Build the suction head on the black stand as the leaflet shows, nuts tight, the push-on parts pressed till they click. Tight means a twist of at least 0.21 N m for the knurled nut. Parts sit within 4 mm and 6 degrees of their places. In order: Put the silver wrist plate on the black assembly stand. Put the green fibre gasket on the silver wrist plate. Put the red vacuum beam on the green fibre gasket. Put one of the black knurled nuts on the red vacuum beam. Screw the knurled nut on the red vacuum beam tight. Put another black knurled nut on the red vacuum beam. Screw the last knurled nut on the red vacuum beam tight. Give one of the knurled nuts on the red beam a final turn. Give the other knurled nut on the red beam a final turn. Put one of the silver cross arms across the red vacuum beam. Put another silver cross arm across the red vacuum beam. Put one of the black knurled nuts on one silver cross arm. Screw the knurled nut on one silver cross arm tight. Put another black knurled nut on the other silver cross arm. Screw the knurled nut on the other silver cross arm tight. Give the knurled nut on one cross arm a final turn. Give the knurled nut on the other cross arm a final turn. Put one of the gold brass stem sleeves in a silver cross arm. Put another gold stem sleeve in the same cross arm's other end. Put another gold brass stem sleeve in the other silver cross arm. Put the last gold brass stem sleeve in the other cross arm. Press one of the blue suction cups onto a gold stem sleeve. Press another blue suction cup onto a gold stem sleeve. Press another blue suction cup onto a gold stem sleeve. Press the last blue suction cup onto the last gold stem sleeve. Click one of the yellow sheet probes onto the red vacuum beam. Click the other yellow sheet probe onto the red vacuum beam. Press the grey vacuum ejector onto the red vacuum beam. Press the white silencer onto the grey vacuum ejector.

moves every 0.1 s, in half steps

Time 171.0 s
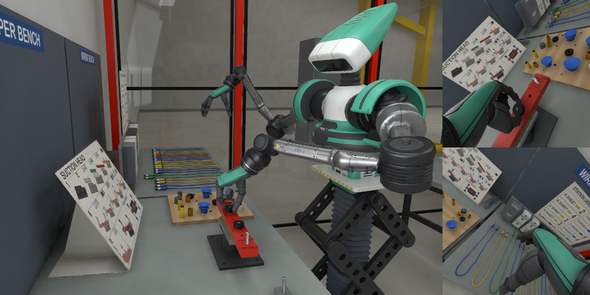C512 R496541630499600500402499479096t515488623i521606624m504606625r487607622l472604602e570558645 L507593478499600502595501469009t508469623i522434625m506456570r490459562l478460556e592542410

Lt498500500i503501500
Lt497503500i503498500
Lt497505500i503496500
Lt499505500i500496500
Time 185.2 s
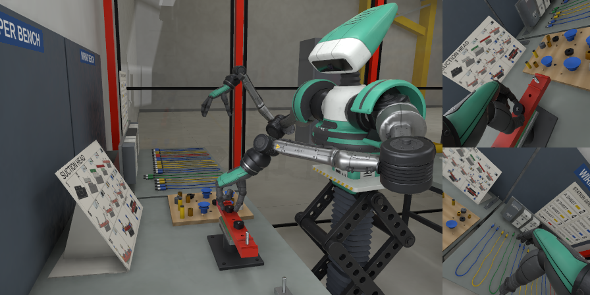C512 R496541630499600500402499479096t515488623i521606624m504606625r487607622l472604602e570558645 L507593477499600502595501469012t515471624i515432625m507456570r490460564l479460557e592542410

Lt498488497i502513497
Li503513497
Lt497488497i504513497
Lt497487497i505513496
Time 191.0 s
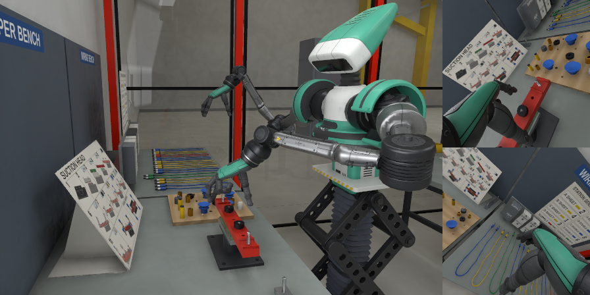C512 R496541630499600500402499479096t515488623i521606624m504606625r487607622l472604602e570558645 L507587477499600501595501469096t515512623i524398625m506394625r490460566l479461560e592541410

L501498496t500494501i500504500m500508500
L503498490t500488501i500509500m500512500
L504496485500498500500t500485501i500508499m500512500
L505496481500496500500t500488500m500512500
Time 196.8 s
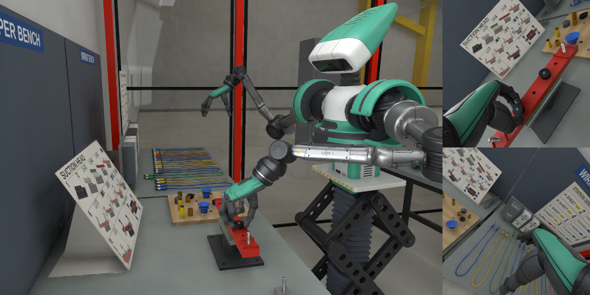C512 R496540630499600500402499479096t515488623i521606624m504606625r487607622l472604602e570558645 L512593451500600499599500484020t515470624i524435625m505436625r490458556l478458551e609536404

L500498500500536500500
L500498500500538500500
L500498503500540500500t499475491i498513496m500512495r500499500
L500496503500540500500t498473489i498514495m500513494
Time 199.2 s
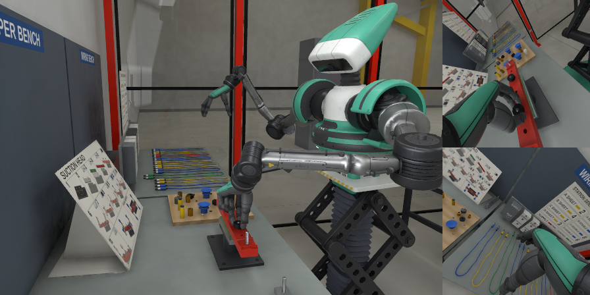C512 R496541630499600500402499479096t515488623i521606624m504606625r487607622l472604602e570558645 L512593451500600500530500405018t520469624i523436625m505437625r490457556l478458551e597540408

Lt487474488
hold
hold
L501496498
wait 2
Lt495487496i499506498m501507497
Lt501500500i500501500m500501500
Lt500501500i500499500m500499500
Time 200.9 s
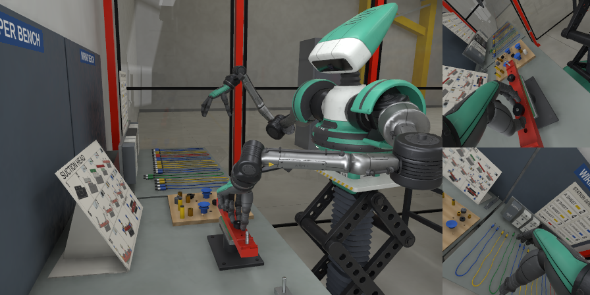C512 R496541630499600500402499479096t515488623i521606624m504606625r487607622l472604602e570558645 L512592451500600500529500404034t516477624i523429625m506428625r490460562l478460556e597540408

Lr500500502l501500502
Lr500500502
Lr500500502
Lr500500502l500500501
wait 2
L502502501
hold
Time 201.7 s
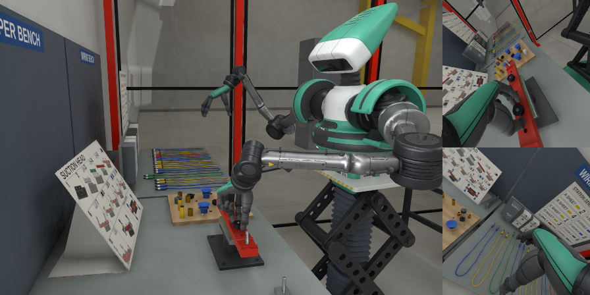C512 R496541630499600500402499479096t515488623i521606624m504606625r487607622l472604602e570558645 L512593451500600500529500404034t516478624i523429625m506428625r490460566l478461559e597540408

hold
hold
L499476502500498500500t499503500i500497500m500497500
L498454506500494500500
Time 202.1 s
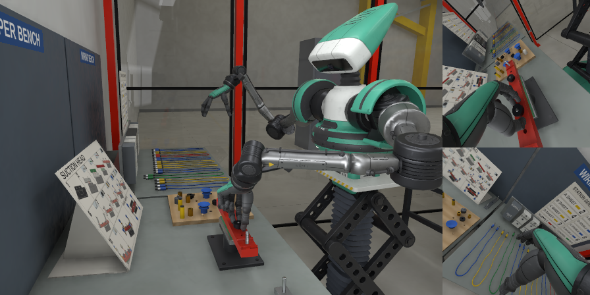C512 R496541630499600500402499479096t515488623i521606624m504606625r487607622l472604602e570558645 L512591451500600500530500405035t516478624i523428625m506428625r490460566l478461559e597539408

L496452520500482500500
L493462533500470500500
L490470544500462500500e507484495
L489478548500460500500
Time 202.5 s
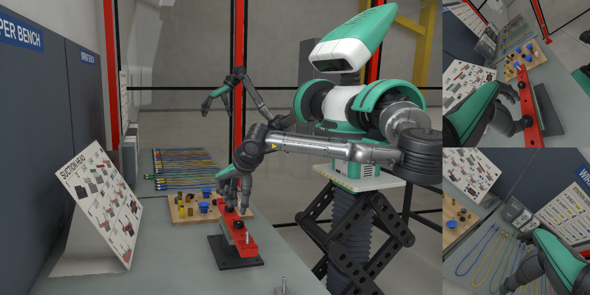C512 R496541630499600500402499479096t515488623i521606624m504606625r487607622l472604602e570558645 L511583456500600499544499410040t515480624i523426625m506425625r490460566l478461559e598536407

L489486551500460500500
L488490552502460501500
L488496552502460501500
L488504552500460500500
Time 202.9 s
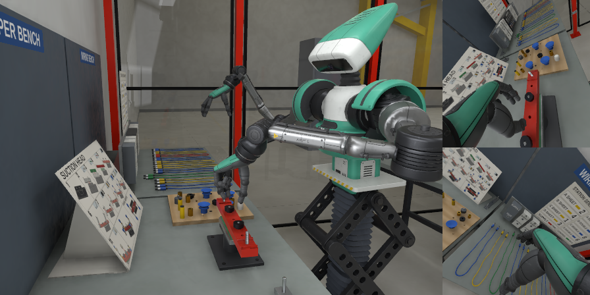C512 R496541630499600500402499479096t515488623i521606624m504606625r487607622l472604602e570558645 L508580466500600500568500427040t515480624i523426625m506425625r490460566l478461559e596536407

L488514550499460502500
L490522544500462503500
L493530531502472501500
L497532516500482500500
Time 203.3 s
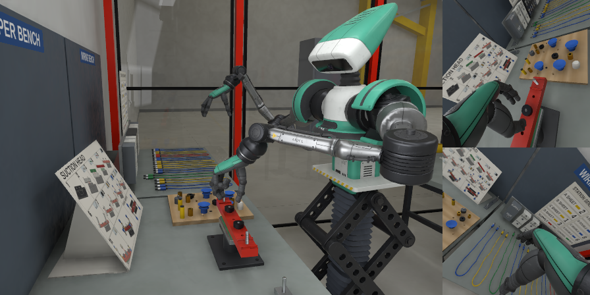C512 R496541630499600500402499479096t515488623i521606624m504606625r487607622l472604602e570558645 L506585477500600500586500450040t515480624i523426625m506425625r490460566l478461559e592538409

L501520506
hold
L500500500
hold
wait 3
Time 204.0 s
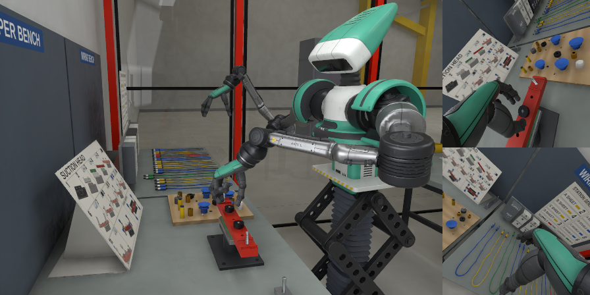C512 R496541630499600500402499479096t515488623i521606624m504606625r487607622l472604602e570558645 L506588477500600499588500453040t515480624i523426625m506425625r490460566l478461559e591539410

L502510501500498500500
L503520503503498500500
L503524503
L500522500
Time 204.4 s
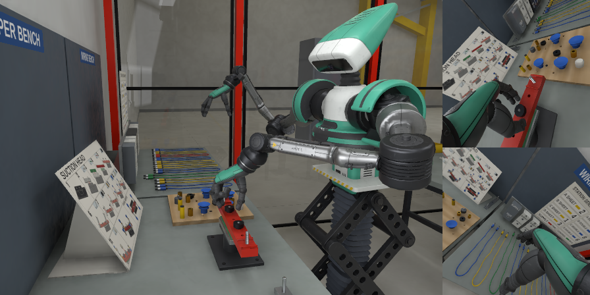C512 R496541630499600500402499479096t515488623i521606624m504606625r487607622l472604602e570558645 L506591478500600500588500453040t515480624i523426625m506425625r490460566l478461559e591541410

L500514500
hold
hold
Lt500498500i500502500m500503500
Lt500492500i500508500m500509500
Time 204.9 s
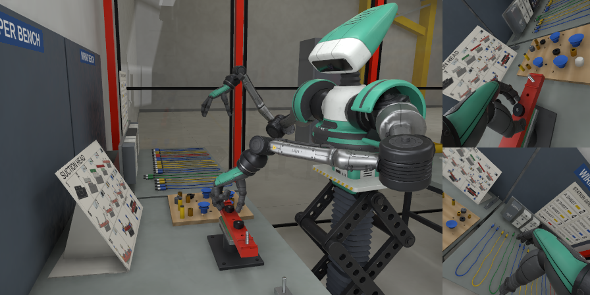C512 R496541630499600500402499479096t515488623i521606624m504606625r487607622l472604602e570558645 L506593478500600500588500453037t515479624i523427625m506427625r490460566l478461559e592541410

Lt500489500i500511500m500512500
Lt500489500i500511500m500510500
Lt500501500i500505500
Lt500496499i500502499m500504498
Lt502483494i499506497m500509495r500500498l501500498
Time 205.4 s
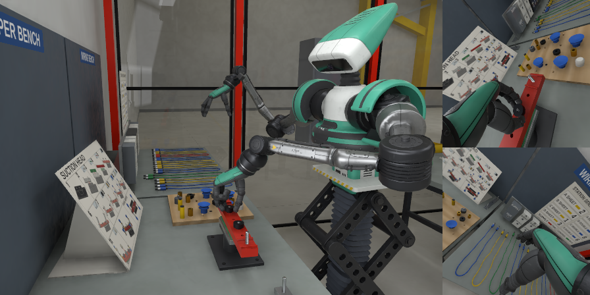C512 R495541630499600500402499479096t515488623i521606624m504606625r487607622l472604602e570558645 L506593478500600500588500453023t515474624i524436626m506436626r490460566l478461559e591541410

Lt503472490i498512496m499513494r500500497
Lt503470489i498513496m499514494r500500497l501500497
Li498514495m499516493r500500497
Lr500500497l500500498
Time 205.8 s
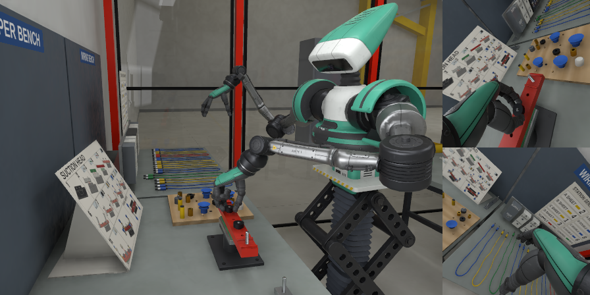C512 R496540630499600500402499479096t515488623i521606624m504606625r487607622l472604602e570558645 L507593478500600500588500453019t515471624i524437625m505436625r490460562l479461556e592541410

Lr500500497l500500498
Lr500500497l500500498
L500498500500502500500
L500498500500516500500r500499498l500499498e498490499
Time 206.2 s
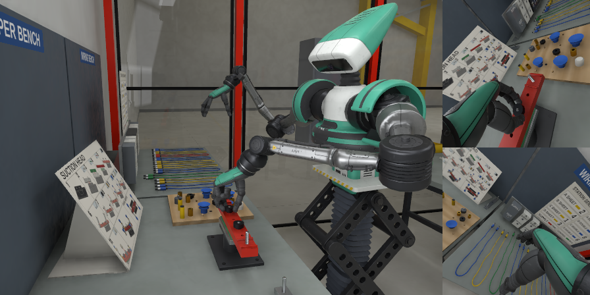C512 R496541630499600500402499479096t515488623i521606624m504606625r487607622l472604602e570558645 L506593478500600500588500453019t516471624i524437625m505437625r490460559l479461554e592541410

L500498500500530500500
L500498500500536500500
L500498500500538500500t500471488r500499499l500499498
L502498501500538500500
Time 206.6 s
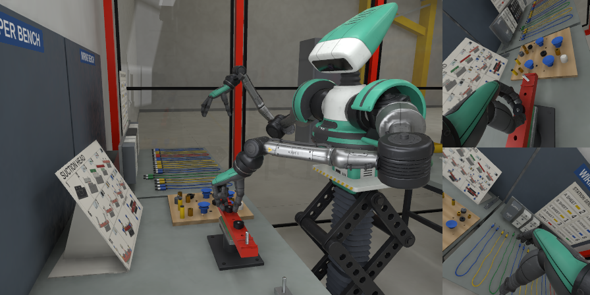C512 R495541630499600500402499479096t515488623i521606624m504606625r487607622l472604602e570558645 L506593478500600500575500433018t519471624i524437625m505438625r490459557l478459552e591540410

L502498501500538500500
L502498501500540500500t495472488m501513494r499499499
L502498501500540500500
L503498503500540500500
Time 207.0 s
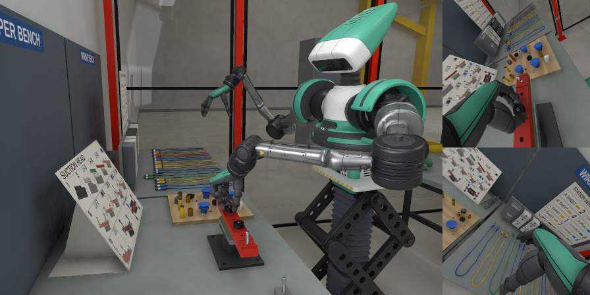C512 R495541630499600500402499479096t515488623i521606624m504606625r487607622l472604602e570558645 L506593478500600500556500417018t521470624i524436625m505438625r490458556l478459551e588541412

L503498503500540500500t492472489i498515495r500499499
L503498503500540500500
L503498503500538500500
L503498503500524500500t490472488
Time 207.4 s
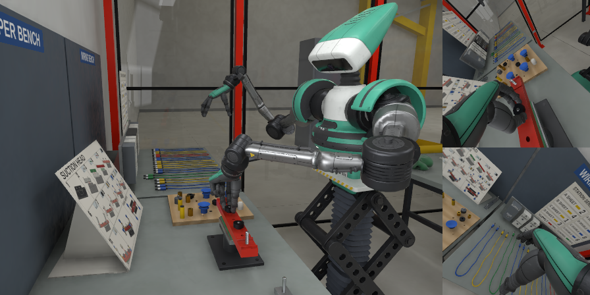C512 R495541630499600500402499479096t515488623i521606624m504606625r487607622l472604602e570558645 L506593478500600500529500404018t522470624i524436625m506439625r490457556l478459551e584543414

hold
Lt488472488m500511495
hold
Lt496479493i498511497m500509497
Lt496493498i499504499m500503499
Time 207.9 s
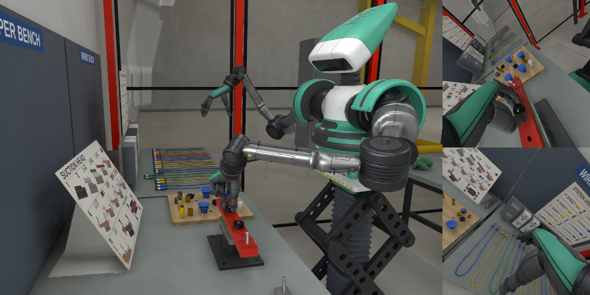C512 R495541630499600500402499479096t515488623i521606624m504606625r487607622l472604602e570558645 L506593478500600500526500403018t523471624i523436625m505439625r490457556l478459551e583543414

Lt500501500i500499500m500499500
Lt499501500
Lt499501500i501498500m500498500
Lt499502500i500497500m500498500
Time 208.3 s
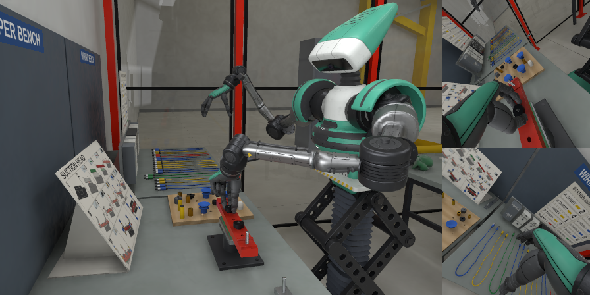C512 R496541630499600500402499479096t515488623i521606624m504606625r487607622l472604602e570558645 L506593478500600500525500403023t522473624i524434625m505436625r490457556l478459551e583543415

Lt498505500i500494500m500493500r500501501l500501501
Lt495505500i500496500m501492499r500501502l501502503
Lt495503500m501494500r500502506l501502505
Lt496501500i500499500m501498500r500501504
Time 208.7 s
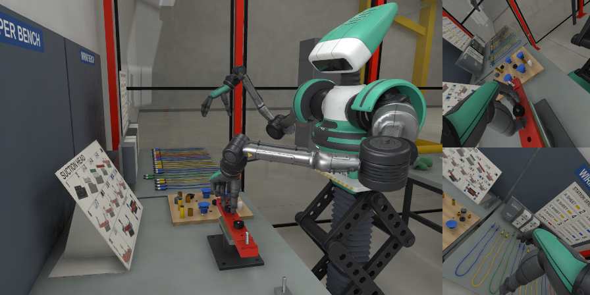C512 R496541630499600500402499479096t515488623i521606624m504606625r487607622l472604602e570558645 L506593478500600500525500403034t518478624i524430625m506428625r490459560l479461555e583543415

Lt497500500r500502504
Lr500502503l500499503
Lr500501503
Ll500500503
